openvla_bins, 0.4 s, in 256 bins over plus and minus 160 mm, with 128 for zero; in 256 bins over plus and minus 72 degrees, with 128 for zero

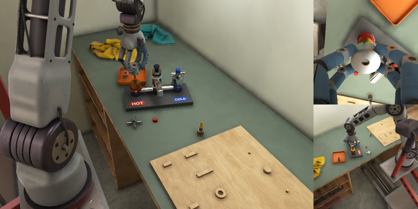R -89 -151 1023, 0 78 63, 70 -45 55, 29, tips 19 -23 146, 18 22 146, -18 23 146, -18 -23 146. Base. Camera 690, -1 -77 -64

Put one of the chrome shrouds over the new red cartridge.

128 150 147 128 128 128 29 128 128 128 128 128 128 128 128 128 128 128 128 128 128 128
